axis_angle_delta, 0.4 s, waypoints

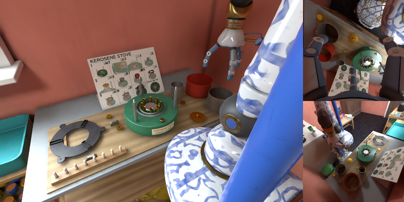R 296 -192 1091, 0 0 -100, 3 100 0, 134, tips 0 -75 147, 65 38 147, -65 38 147. Base. Camera -107 336 1366, 73 -36 -58, -46 -89 -3

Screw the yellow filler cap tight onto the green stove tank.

position: -1.5 -5.0 -3.9; rotation: -0.03 -0.02 -1.00 5.1; gripper: 10.6; thumb: 0.0 1.2 0.0; index: -1.5 -0.9 0.0; middle: 1.5 -0.9 0.0
base: 0.0 0.0 0.0
